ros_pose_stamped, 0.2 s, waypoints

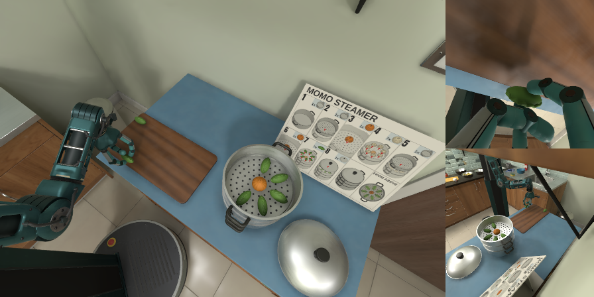R 267 298 54, 16 -24 -96, 51 -81 29, 31, tips 0 30 107, 17 10 152, -18 11 152. Base. Camera 437 -174 739, 23 44 -87, 90 -44 1
pose: {position: {x: 0.2666, y: 0.2983, z: 0.0541}, orientation: {x: 0.950, y: 0.276, z: 0.042, w: 0.141}}
gripper: {position: 0.0308}
thumb: {thumb_x: 0.0000, thumb_y: 0.0299, thumb_z: 0.1067}
index: {index_x: 0.0173, index_y: 0.0100, index_z: 0.1519}
middle: {middle_x: -0.0184, middle_y: 0.0106, middle_z: 0.1524}
base: {forward: 0.0000, left: 0.0000, turn_left: 0.000}

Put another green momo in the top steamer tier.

pose: {position: {x: 0.2666, y: 0.2983, z: 0.0750}, orientation: {x: 0.950, y: 0.275, z: 0.041, w: 0.142}}
gripper: {position: 0.0161}
thumb: {thumb_x: 0.0000, thumb_y: 0.0299, thumb_z: 0.1058}
index: {index_x: 0.0107, index_y: 0.0063, index_z: 0.1489}
middle: {middle_x: -0.0116, middle_y: 0.0063, middle_z: 0.1493}
base: {forward: 0.0003, left: 0.0000, turn_left: 0.001}
